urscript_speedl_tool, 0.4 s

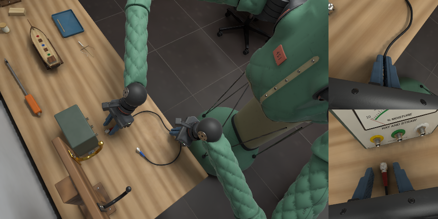R -124 867 318, -49 80 -35, -58 0 82, 38. L 143 859 308, -47 85 24, 47 0 88, 4. Camera 897, 11 90 43, 99 -12 0

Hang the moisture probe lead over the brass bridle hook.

speedl(in_tool([0.018, 0.053, -0.155, 0.00, -0.01, -0.01]), a=5) # right
rq_move(142) # right
speedl(in_tool([0.055, -0.028, -0.070, 0.04, -0.01, 0.12]), a=5) # left
rq_move(255) # left
